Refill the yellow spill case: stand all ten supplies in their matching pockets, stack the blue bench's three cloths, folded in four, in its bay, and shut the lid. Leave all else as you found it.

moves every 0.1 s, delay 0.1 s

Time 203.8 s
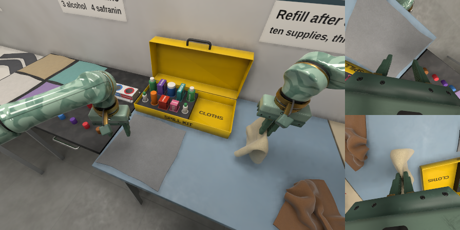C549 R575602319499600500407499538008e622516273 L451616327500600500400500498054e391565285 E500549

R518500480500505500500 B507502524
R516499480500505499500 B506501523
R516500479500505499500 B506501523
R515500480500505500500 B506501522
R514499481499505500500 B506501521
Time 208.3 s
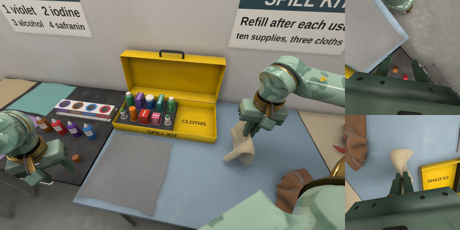C546 R553603330500600500400500508008e618549299 L408617289500600501415500447054e378566222 E469546

hold
hold
hold
hold
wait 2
R500500505
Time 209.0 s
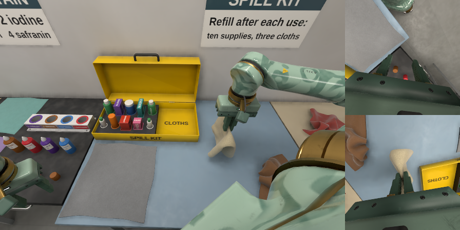C546 R546603334500600500400500502008e614549307 L405617282500600501419500442054e379566214 E466546

R500500512
R500500519
R500500522
R499500524
R499500524
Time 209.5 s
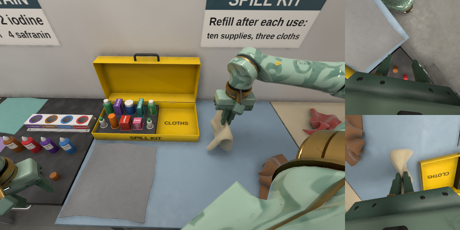C546 R546604343500600500400500502008e611544312 L405617282500600501419500442054e379566214 E466546

R500501525
R500501525
R499501525e490491511 Le500499500
R499500524e490495511
R499501524e489495510
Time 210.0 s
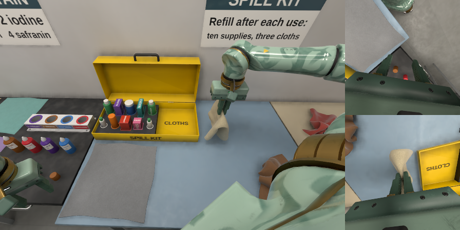C546 R546605356500600499400500502008e606537318 L405617282500600501419500442054e379566214 E466546

R497500525e488495512
R494502523e486497513 Le500501500
R490503520
R486504516
R483504513
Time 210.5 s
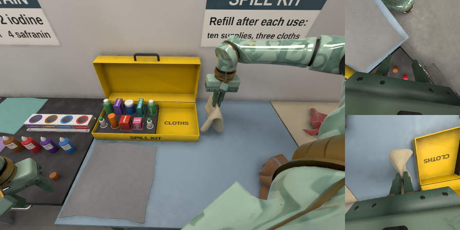C546 R541606368500600499400500502008e597534325 L405617282500600501419500442054e379566214 E466546

R480504508
R478503504
R477504502
R477504501
R476505500500500499500
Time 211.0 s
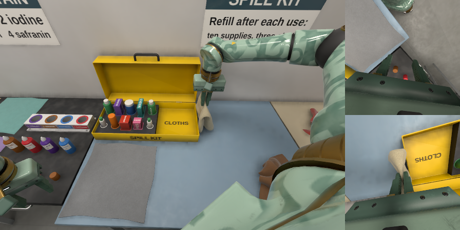C546 R528608370500600500400500502008e587533332 L405617282500600501419500442054e379566214 E466546

R477505500500501497500
R478506500501501496500
R478507500501500496500
R479508500500500496500
R479509500500500496500
